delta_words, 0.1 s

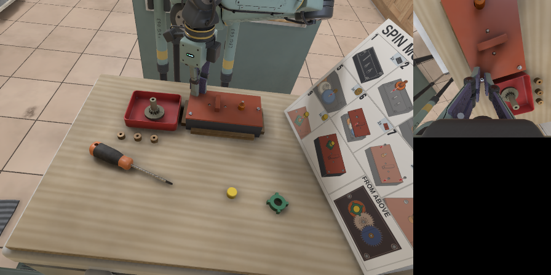R 5 435 517, 0 100 0, -41 0 -91, 8. Base. Camera 516, 5 78 63, 100 -7 0

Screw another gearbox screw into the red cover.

R left 2 near 2 cw 30 close 8 B500500500
